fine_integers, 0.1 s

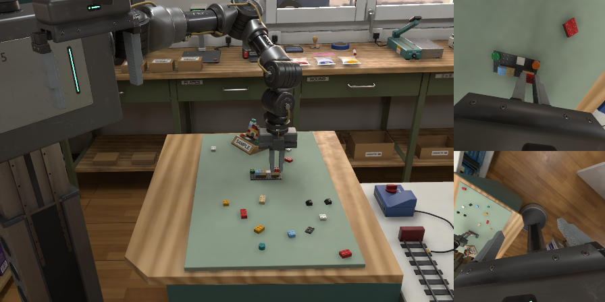R 453 -44 1362, 0 0 -100, 0 -100 0, 110. L 288 571 908, 1 -1 -100, 73 69 0, 15. Base. Camera 970 -316 1545, -63 63 -46, 72 70 -3
45265,-4390,136207,-31390,-1,-22,11000,28850,57068,90840,12418,28761,-80,1477,0,0,0

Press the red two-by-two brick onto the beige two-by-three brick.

45484,-4073,136190,-31416,-1,2,11000,28856,57076,90719,12427,28782,49,2877,-1,0,1
